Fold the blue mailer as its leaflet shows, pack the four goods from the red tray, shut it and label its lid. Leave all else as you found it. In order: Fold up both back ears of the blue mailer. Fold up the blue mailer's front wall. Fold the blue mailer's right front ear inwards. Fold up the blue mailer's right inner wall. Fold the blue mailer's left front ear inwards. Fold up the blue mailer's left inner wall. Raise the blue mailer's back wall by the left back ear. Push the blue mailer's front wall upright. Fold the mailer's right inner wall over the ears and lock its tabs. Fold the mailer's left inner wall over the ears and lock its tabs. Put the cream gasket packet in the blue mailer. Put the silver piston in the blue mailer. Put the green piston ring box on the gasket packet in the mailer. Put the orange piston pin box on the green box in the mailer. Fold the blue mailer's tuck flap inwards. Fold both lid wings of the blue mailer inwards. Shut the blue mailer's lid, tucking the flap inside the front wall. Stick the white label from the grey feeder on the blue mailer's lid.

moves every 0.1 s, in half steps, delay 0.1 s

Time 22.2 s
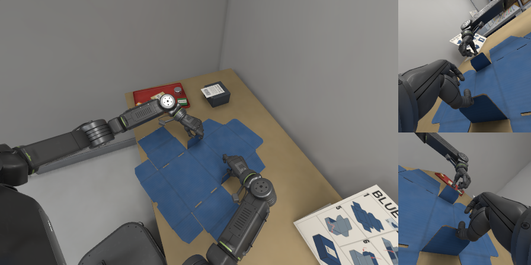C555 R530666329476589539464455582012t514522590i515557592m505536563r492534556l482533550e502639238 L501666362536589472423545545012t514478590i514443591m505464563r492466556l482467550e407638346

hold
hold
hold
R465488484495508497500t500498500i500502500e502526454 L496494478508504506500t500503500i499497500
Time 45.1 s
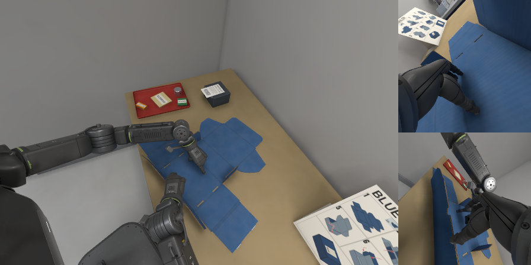C555 R483660303513595530487472595048t512497604i512580605m505536563r492534556l482533550e509637199 L500686336501600500427500568056t510507604i510415605m505463553r492466548l482467543e413638341

R581506384495482528500 Lt502495501i502504501m500501503r500499501l500500502
R566522421499504519500 Lt502496501i502502501m500501504r500500503
R548542461499526511500 Lt502495501i502503501l500500503
R530556490499542504500 Lt502490503i503508502l500500501
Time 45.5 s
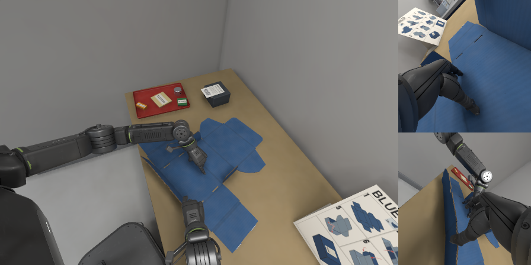C555 R495662284496596527480472594048t512498603i512581605m505536563r492534556l482533550e508622177 L501686336501600500427501568055t510508604i510416605m505463556r492465549l482466545e413638341

R521558503501546502500 Lt502487503i503511503m500499499r500500499l500500499
R514542505502536499500 Lm500500498r500500498l500499498
Lt502489503i502510503
Lt502489502m500500498r500499498l500499498
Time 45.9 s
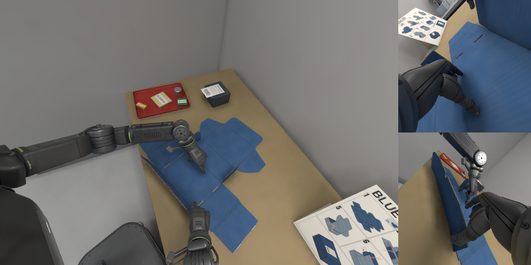C555 R500671282500596528502472596048t512497603i512581605m505536563r492534556l482533550e506626174 L501686336501600500427500568056t510508604i510416605m505463556r492465550l482466545e413638341

R501502502 Lt502491502i502506502
Ll501500500
Lt502492502i502505501
R511516503498512501500 Lt502494502i502503501m500500501r500500501l501501502
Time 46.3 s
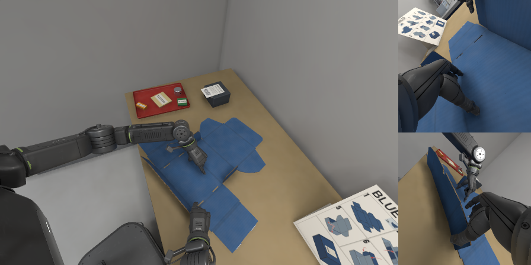C555 R500671283502596528506472596048t512497603i512581605m505536563r492534556l482533550e505627174 L501686336501600500427500568056t510508604i510416605m505463554r492464548l482465543e413638341

R529544509498530501500 Lt502495502i502502501m500500503r500501502l500501502
R546558517498540501500 Lt502496501i502501500r500501503l500501502
R554550525500534500500 Lt502494502i502502501m500500503r500501503l500501502
R553528536500512500500 Lt503492502i503505502r500500501l500500501
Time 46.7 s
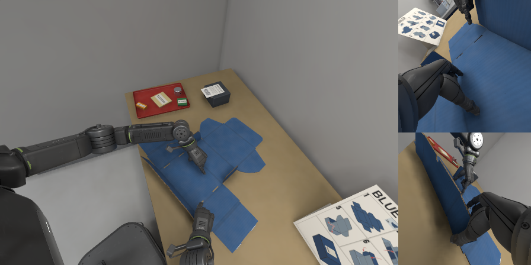C555 R505678284505596527520473594048t512497603i512581605m505536563r492534556l482533550e504631176 L501686336501600500427500568056t510508604i510416605m505463557r492465550l482466546e413638341

R545506546500482500500 Lt502494502i502503501
R531492556500460500500 Lt503495501i503502501
R518482561500448500500t501501500 Lt502496501r500500501
R506478564502446499500 Lt502497501i502501501m500500501l500500501
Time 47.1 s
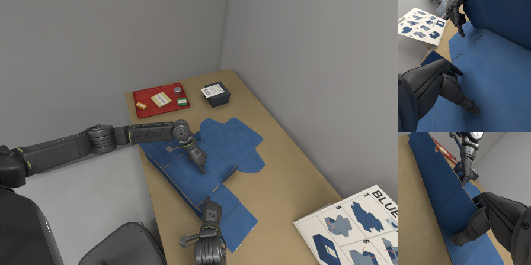C555 R512680291502596527511473596049t512497603i512581605m505536563r492534556l482533550e506633183 L501686336501600500427500568056t510508604i510415605m505463558r492465551l482466546e413638341

R494476566502446499500 Lt502497501r500501502
R481478563502446499500 Lm500501502l500501502
R468482560502446499500e513502575
R458486554500450500500t499502501 Lt502498501i502500500r500500501
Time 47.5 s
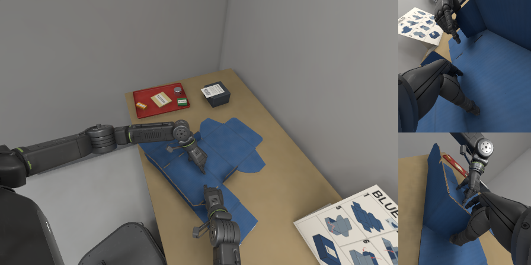C555 R511676301494596527481473594048t513497603i512581605m505536563r492534556l482533550e512629194 L501686336501600500427500568056t510508604i510416605m505463559r492466553l482467548e413638341

R451490550500456500500 Lm500500501
R445494543500462500500
R441498536500466500500 Lt502496502i502501501r500500501l501500501
R437502527500470500500 Lt502491503i502506502m500500499r499500500l501500500
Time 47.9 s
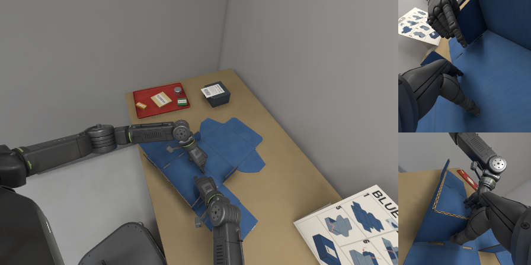C555 R502674309488596525458472587049t512497604i512581605m505536563r492534556l482533550e512631205 L501686336501600500427500568056t511509604i510416605m505464561r492466554l482467548e413638341

R435506519500472500500t499503500 Lt502487503i502509502m500500497r500500498l501500498
R435510511500476500500 Lt502487503i502511503
R436514502500478500500t500503500 Lm500500497r500500498
R441516497500484500500t500503500 Lm500500497r500500498l500500498
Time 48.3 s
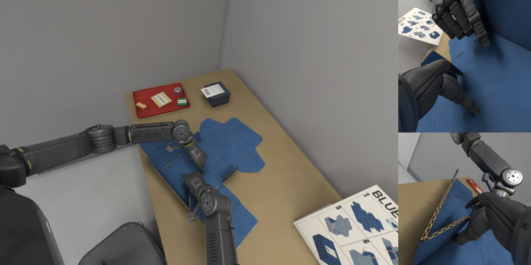C555 R492675312484596523445473579048t511498604i512581605m505536563r492534556l482533550e511633212 L500686336501600500427500568055t510507604i510415605m505464558r492466552l483467547e413638341

R450518492 Lt502489503i502510503r500500498
R463514493t501502500 Lm500500497r500500498l500500498
R476510494t501501500e501500496 Li502509502r500500498l500499498
Rt502500500 Lt502488503i502510503m500499498r500499498
